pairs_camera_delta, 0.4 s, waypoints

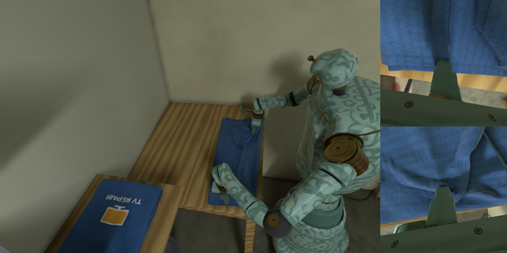R 384 28 1437, 0 74 67, 26 -65 71, 0. L 174 358 1130, 18 76 62, 95 2 -31, 0. Base. Camera 1042, -12 -76 -64

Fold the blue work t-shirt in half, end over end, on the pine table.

R: position x=-39 y=-23 z=-43 rotation rx=-0.4 ry=-4.5 rz=+4.7 grip=+1 | L: position x=+12 y=-12 z=-12 rotation rx=+1.4 ry=-3.3 rz=+3.6 | base forward=+0 left=+0 turn_left=+0.0
